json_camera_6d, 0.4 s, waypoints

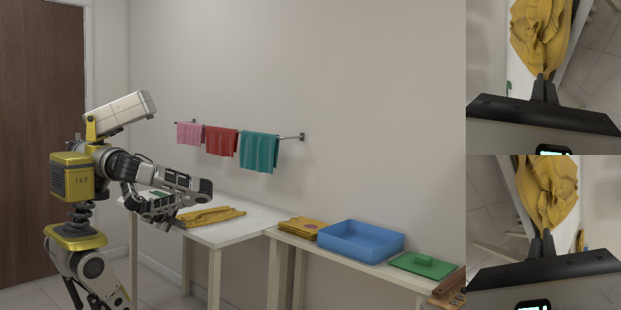R -234 322 1901, 61 43 67, 40 -89 21, 4. L -321 301 1995, 61 42 67, -39 90 -21, 3. Base. Camera 649, 4 -99 -16
{"right": {"position": [-0.234, 0.322, 1.901], "rotation": [-0.687, -0.141, 0.713, 0.398, -0.894, 0.206], "gripper": 0.004}, "left": {"position": [-0.321, 0.301, 1.995], "rotation": [0.690, 0.135, -0.712, -0.390, 0.897, -0.208], "gripper": 0.003}, "base": [0.000, 0.000, 0.000]}

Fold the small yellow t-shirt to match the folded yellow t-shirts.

{"right": {"position": [-0.215, 0.269, 1.908], "rotation": [-0.687, -0.141, 0.712, 0.397, -0.894, 0.206], "gripper": 0.001}, "left": {"position": [-0.301, 0.249, 2.003], "rotation": [0.689, 0.139, -0.711, -0.396, 0.895, -0.208], "gripper": 0.000}, "base": [0.000, 0.000, 0.000]}
